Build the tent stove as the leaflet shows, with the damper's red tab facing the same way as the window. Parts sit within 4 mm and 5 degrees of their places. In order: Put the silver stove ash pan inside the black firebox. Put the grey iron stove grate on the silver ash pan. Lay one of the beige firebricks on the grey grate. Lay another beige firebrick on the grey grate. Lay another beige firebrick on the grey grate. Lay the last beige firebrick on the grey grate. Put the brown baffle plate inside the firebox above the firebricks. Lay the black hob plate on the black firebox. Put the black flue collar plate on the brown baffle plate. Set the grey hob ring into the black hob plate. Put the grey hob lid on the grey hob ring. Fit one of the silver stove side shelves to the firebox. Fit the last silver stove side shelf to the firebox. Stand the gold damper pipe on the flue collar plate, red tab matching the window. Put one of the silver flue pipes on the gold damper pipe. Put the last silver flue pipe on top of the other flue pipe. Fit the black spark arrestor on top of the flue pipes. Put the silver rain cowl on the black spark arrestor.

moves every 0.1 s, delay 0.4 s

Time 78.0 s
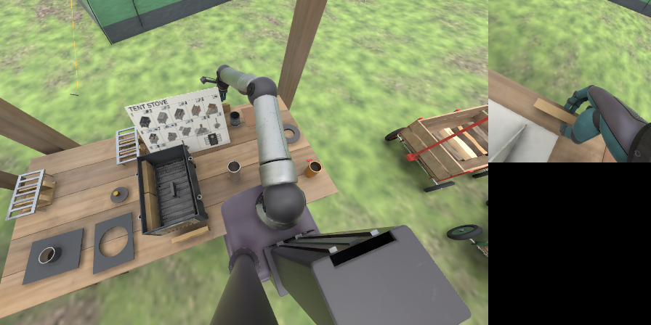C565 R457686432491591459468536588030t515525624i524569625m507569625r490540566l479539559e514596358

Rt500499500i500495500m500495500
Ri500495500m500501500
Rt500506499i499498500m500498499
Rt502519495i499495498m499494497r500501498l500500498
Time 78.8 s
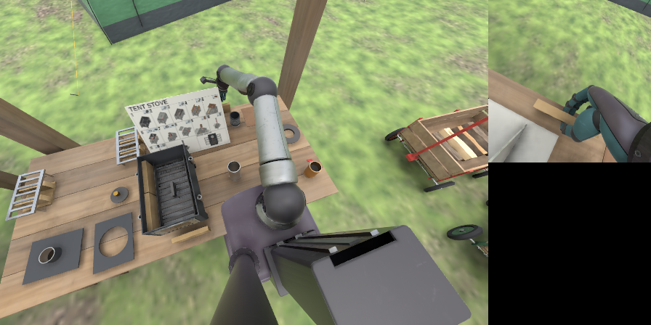C565 R457686432491591459468536588019t515529625i524561626m507563625r490540566l479539559e514596358

R500459498r500500497
R501442496500499500500r500500497l500500498
R500432493500498500500r500500497l500500498
R500427491500497500500
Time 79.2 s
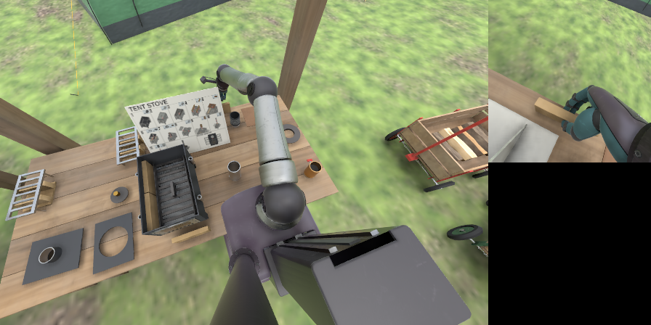C565 R457685432491591459468536588014t515533624i524562626m506563625r490540562l479539556e514595358

R499425489500497500500
R499425489500497500500m500486493r499501498l500501498
R499424489499497500500
R500425489499497500500
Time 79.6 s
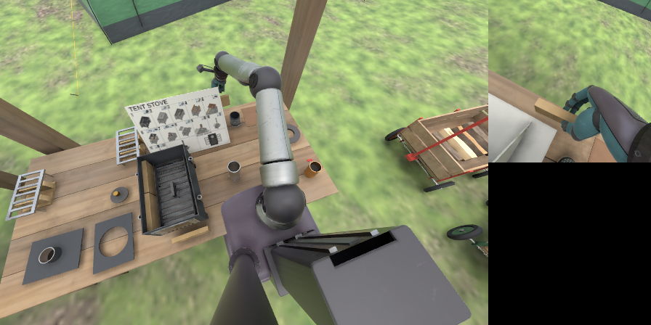C565 R457667431492591459467536587014t515533624i524561625m506562625r491540559l479540553e515586356

R500425489499497500500
R500425489500497500500r500502499l500501499
R498429482500495500500e499480488
R496435471499491500500e504476484
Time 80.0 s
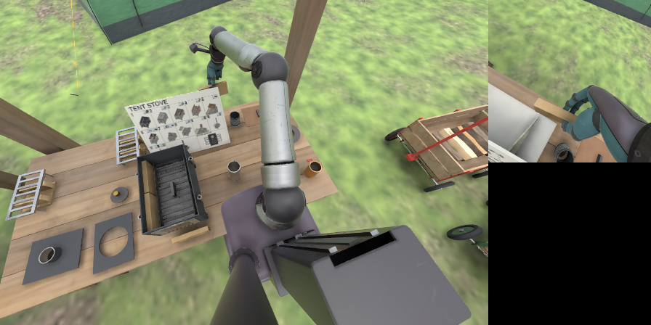C565 R457644428493591459464536586014t515533624i524561625m507562625r490541557l479541551e516573351

R494450456499487500500
R493467442499483499500
R491483432499480499500
R490492427498478499500
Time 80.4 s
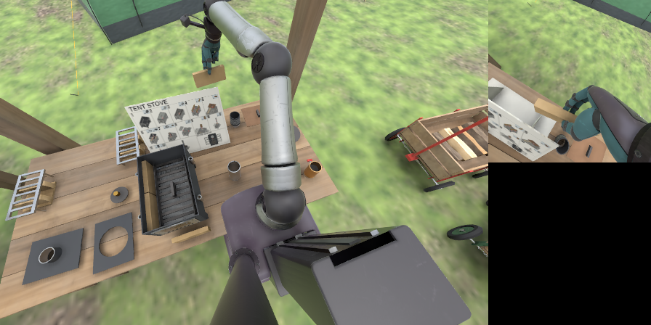C565 R456620424495591459461536585014t515533624i524561625m507562625r490542556l478542551e516565346

R490497426498478499500
R490500425498478498500
R490502425499478498500
R490503424499478498500e510479471
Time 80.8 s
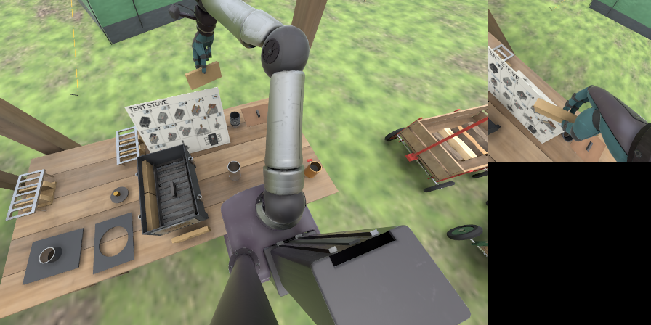C565 R454610406503591458446537575014t515533624i524561625m507562625r490543556l478542551e521553338

R490504425499478499500
R490505425499478499500
R490505425499478499500
R490505425499478498500
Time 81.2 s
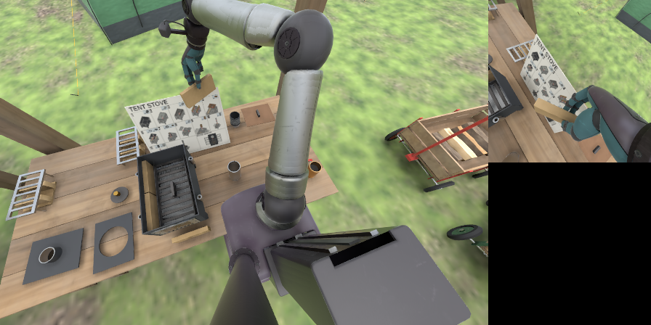C565 R451610379517590459428540557014t515533624i524561625m507562625r490543556l478542551e526541324

R491505425499478498500
R491505425500478498500
R491505424500478498500
R491505424500478499500e498491480
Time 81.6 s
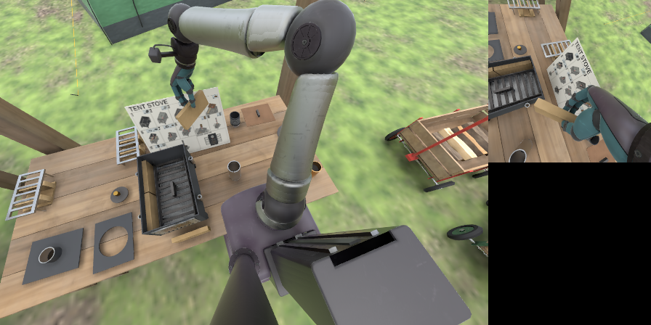C565 R449612358527589464418541540014t515533624i524561625m507562625r490543556l478542551e528537318

R491505424499478499500e497492483
R491505425499478499500e495494485
R491505425500478498500e492495486
R491505424500478498500
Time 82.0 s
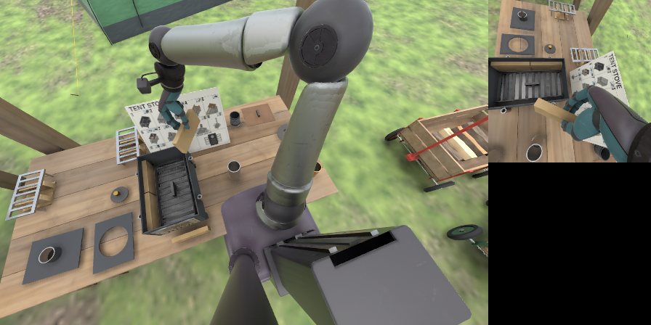C564 R446614334537589472412543519014t515533624i524561625m507562625r490543556l478542551e528532309

R491506424500479498500
R492508426500479499500t503524490m499485493
R493515438500482499500
R496527457500488500500
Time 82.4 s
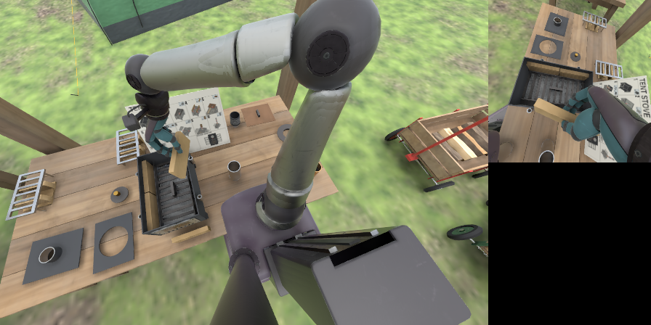C564 R443616311544588482411545496014t515533624i524561625m507562625r490543556l478542551e526530303

R499539477500493500500
R500547490
R501548496
R501545498
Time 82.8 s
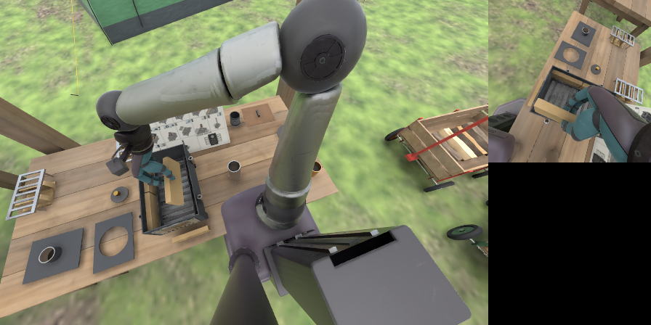C564 R441619289549587493414546477014t515533624i524561625m507562625r490543556l478542551e522529302

R501535499
R501521500
hold
hold
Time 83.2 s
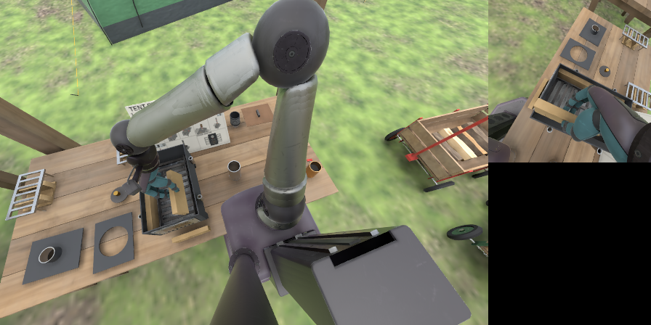C564 R441634285550587495416546473014t515532623i524561625m507562625r490543556l478542551e515532308

hold
hold
hold
R505508501
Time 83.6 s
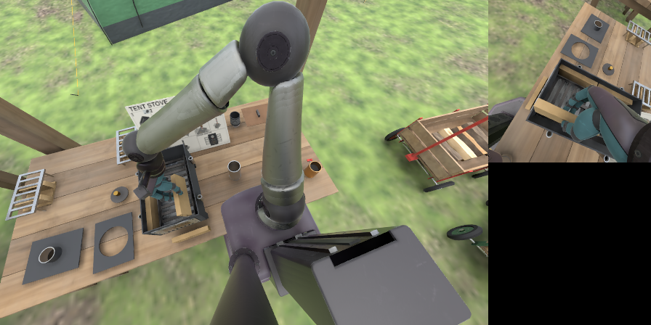C564 R440641285549587494415546473014t515532623i524561625m507562625r490543556l478542551e510535311

R509517502499500499500t504524491i497485494
R513525503498500499500
R514529504498500499500
R511528503
R508526502
R504523500
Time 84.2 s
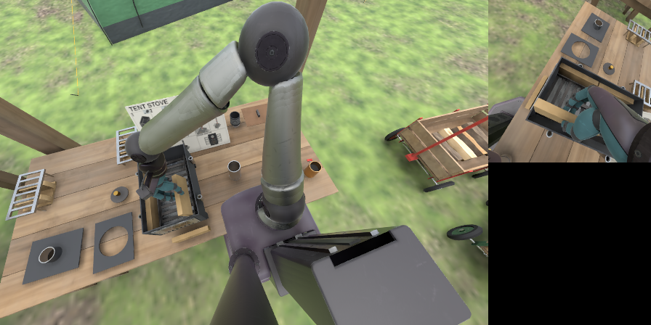C564 R442644286550587494416547473014t515532624i524561625m507562625r490543556l478542551e509536313

R503521500
R502518499
R501515499
hold
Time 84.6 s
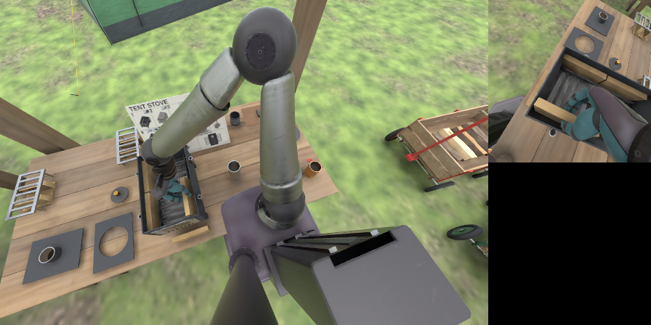C564 R445653287550586493416547472014t516532624i524561625m507562625r490543556l478542551e507538316

hold
R501501500
hold
hold
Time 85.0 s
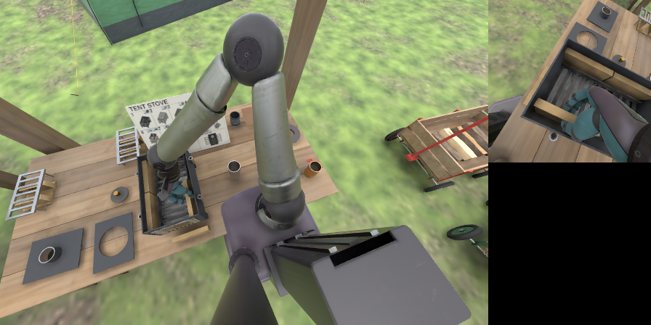C564 R445659287550586493416547472014t516532624i524561625m507562625r490543556l478542551e503541318

hold
hold
Rt502519494i497489496m499489495
Rt501507499i499496499m500496499
Rt500499500i500501500m500501500
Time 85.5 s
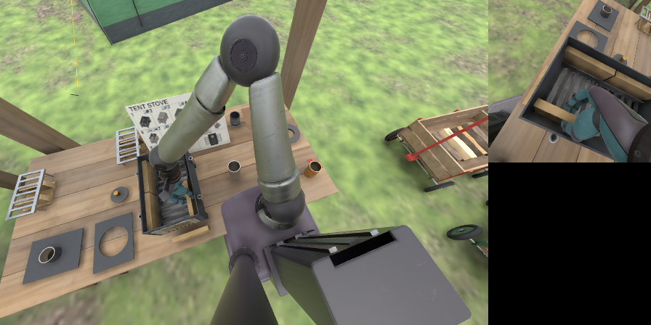C564 R445660287550586493416547472014t516532624i524560625m507562625r490543556l478542551e502541319

Rt500498500i501503500m500503500
hold
Ri500501500
hold
R500500499
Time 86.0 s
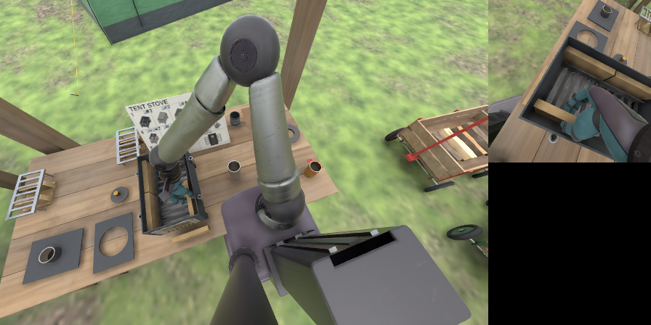C564 R445660287550586493416547472017t515530624i524562625m507563625r490543556l478542551e502541319

Ri500499500m500499500
R500497499500498500500
R501494500500496499500t500505500i499495500m499495500r500498510l501497509
R502491501502496494500
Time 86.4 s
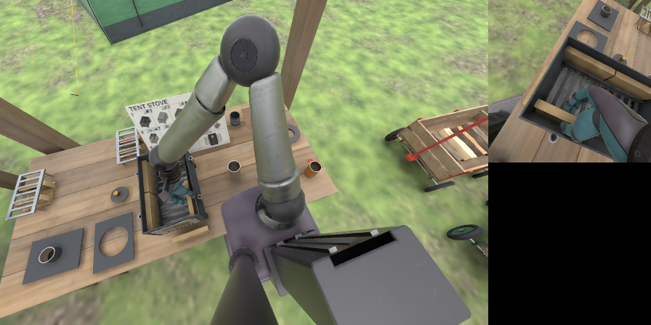C564 R445660287550586493416547472020t515529624i524563625m507565625r490543556l478542551e502541319

R503491501504498489500t500499500i499500500m499498500e488502497
R503494500505499485500t501510497i499496498m500496498r500500502l500500502e480504495
R503497500506500484500t502521492i498491496m500491495r500500497l500501498e476506495
R502499500504500488500t503528489i498486495m499487494l501500497
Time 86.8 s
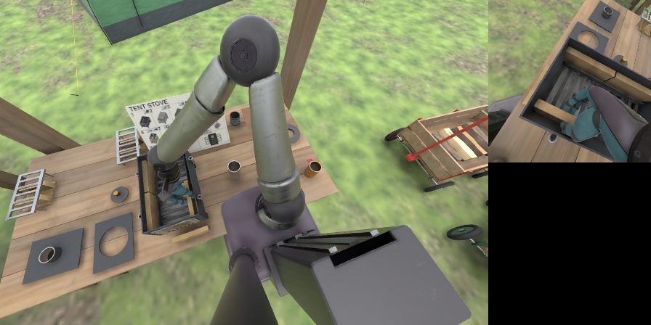C564 R445660287551586494417547470018t515530624i524562626m507563625r490541560l479540555e502541319

R501498499r500500498l501500498
R500493499500500500500t501506498i500496499m500497499l501500500
R499487499499500505500t500492503i500504501m501505502r500500502l500500502
R497477498496500512500t499483505i501509502m501509503
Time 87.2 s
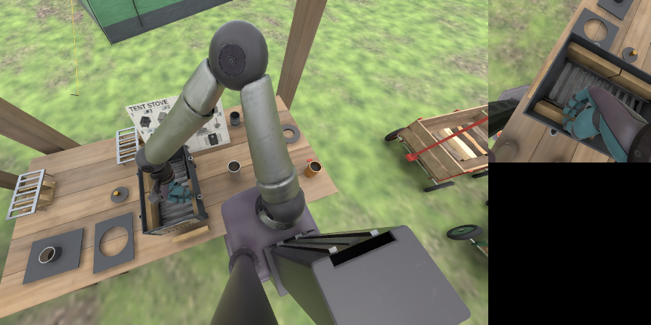C564 R446658287564577499426561472000t516543620i522556623m506557622r490541564l479539558e498542318

R495470498495500517500t499483505m500510503r500500502l500500502
R497474498495500514500m500506502r500500502
hold
R500494499
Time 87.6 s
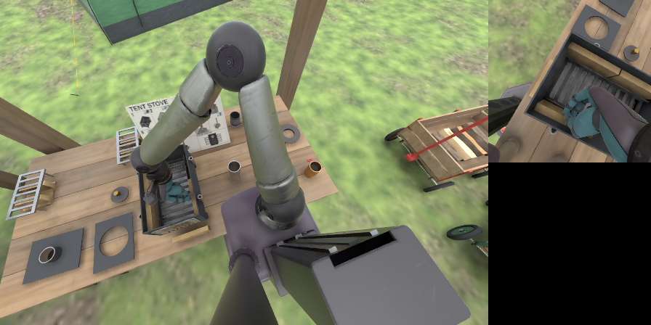C564 R446655287564577499426561473000t516545620i523557624m506556623r490540564l479539558e497542317

R500498499500500501500
hold
hold
R501487498500498500500
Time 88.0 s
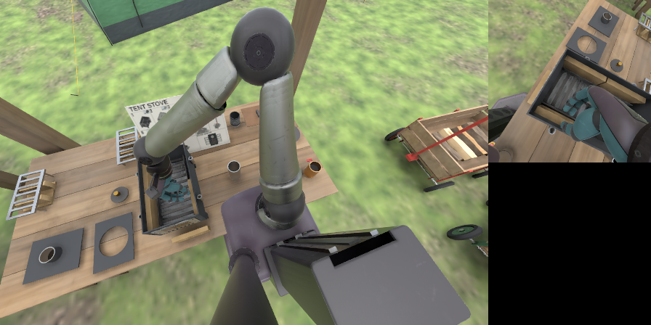C564 R444649286553585495418549470020t515530624i524564625m506564625r490540566l479539559e507538315

R501476494500493501500t500495500i500506500m500505500
R501473485501481502500t500494500m500506500
R502479475503469503500
R503489468504460503500
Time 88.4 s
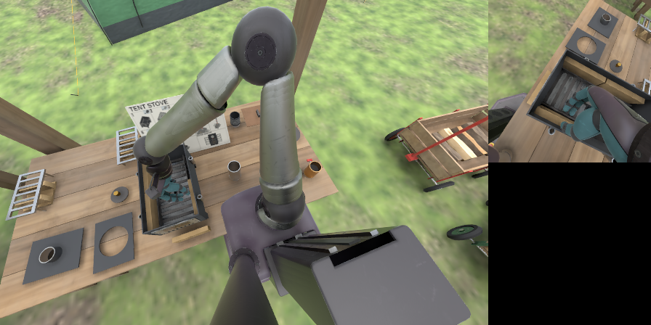C564 R444648286552585496418549470020t515529625i524564625m506564625r490540566l479539559e507538315

R503496465504455504500
R504501465503454504500
R504503465503453505500
R505504465502453505500e476512507
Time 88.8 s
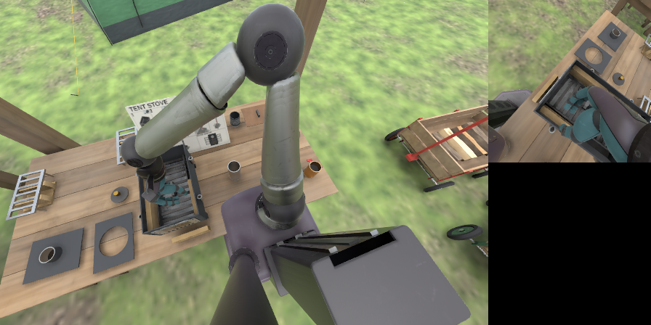C564 R444641282550586508426548453031t515524625i524570625m506570625r490540566l479539559e509536313

R505504465501453506500e476513507
R506506466500454506500e475515508
R505508467500454506500
R505513468499454506500
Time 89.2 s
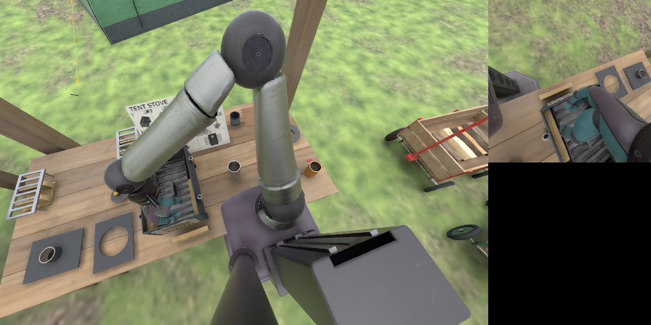C564 R444641272534587534456547424031t515524624i524570625m506570625r490540566l479539559e503538314

R505518470499456505500
R505528477499465504500
R504536484499476503500
R503543491499487502500
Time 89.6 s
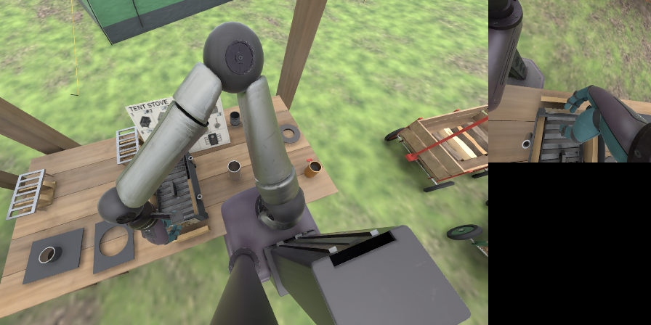C564 R445644262507589546497546411032t515524624i524570625m506570625r490540566l479539559e495542316

R502545496
R501543498
R501539499
R502527500
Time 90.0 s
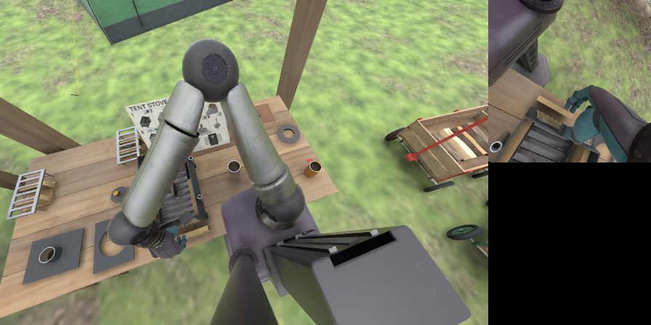C564 R445653254486589544528546416032t515524624i524570625m506570625r490540566l479539559e485548316

R502514500
hold
hold
hold
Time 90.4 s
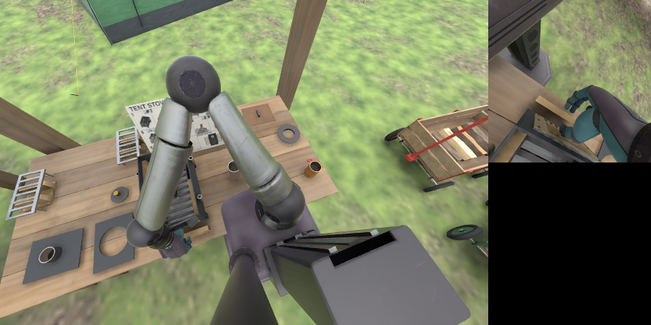C564 R445667254484589543530546416032t515524624i524570625m506570625r490540566l479539559e476554314

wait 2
R500509500
R500519500
R500529500500499499500e481518498
R501533500e478521497
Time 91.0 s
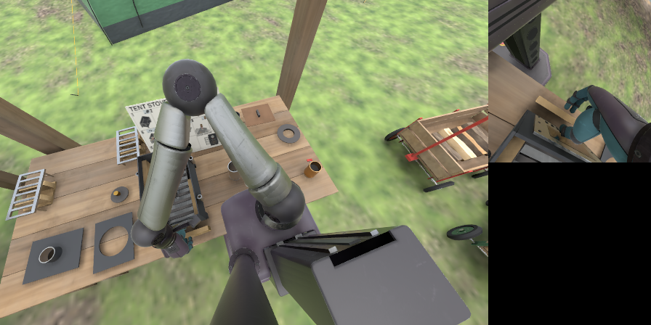C564 R445669254484589543530546416032t515524624i524570625m506570625r490540566l479539559e474555314

R501533500e479520496
R501529500e482516495
R501524500e486513495
R501518499e489510496
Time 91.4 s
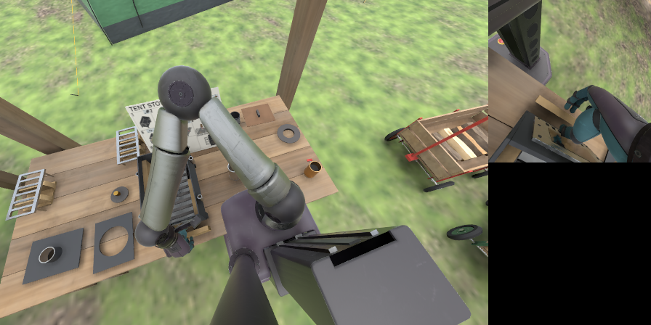C564 R445675254484589543531545416032t515524624i524570625m506570625r490540566l479539559e471557313

R501511500e493507497
R501505499e496503499
Re499501500
hold
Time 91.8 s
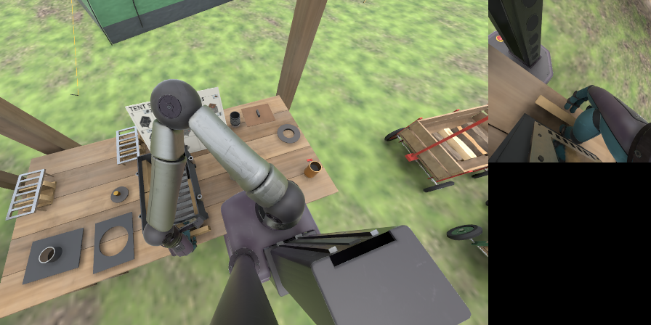C564 R445684254485589543531545417032t515524624i524570625m506570625r490540566l479539559e465563312

hold
hold
Rt500506500i500495500m500495500
hold
Rt500506500i500495500m500495500
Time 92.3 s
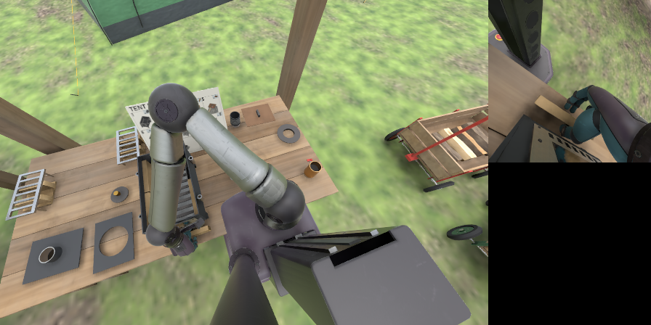C564 R445686254485589543531545417032t515524624i524570625m506570625r490540566l479539559e464565311

Rt500505500i500495500m500495500
Rt500499500i500495500m500495500
Rt500501499i500499499m500499499
Rt501513496i499495498m500496497r500500499l500500499
Rt502525492i498492497m500492496r500500497l500500497
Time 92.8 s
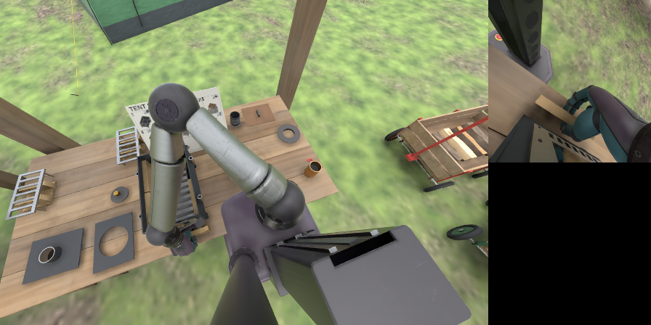C564 R445686254485589543531545417022t515528625i524565625m506566625r490540566l479539559e464565311

R501497500t503529489i498487496m499488495
R501484500t503525490r500500497
R501467500t503523491i498485495m499486494r500500497l501501498
R501447500l501501498
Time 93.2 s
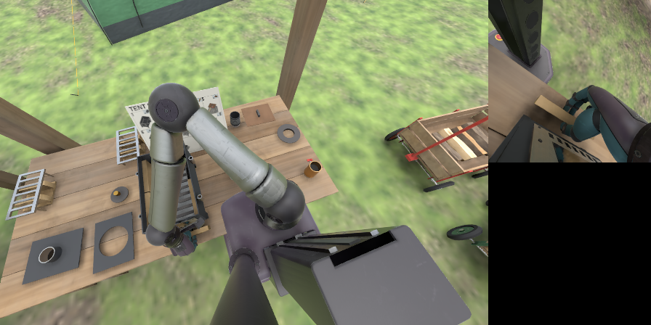C564 R445686254485589542531545417019t515529624i524563625m506563625r490540566l479539559e464565311

R501434500i497484494r500500497l501501498
R501427500r500500497l500500498e542469512
R502425499e542471510
R502425499i498485495r500501497l500500498e542474507
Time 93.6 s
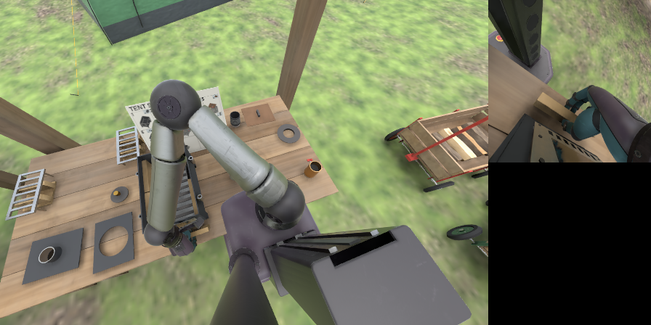C564 R445680254485589543531545416014t515534623i524564625m506564625r490540562l479540556e469560313

R501425500500501500500e541475504
R499428506500505500500e541477503
R497433514501510500500r499501499l500501499e541479502
R493449528501519500500
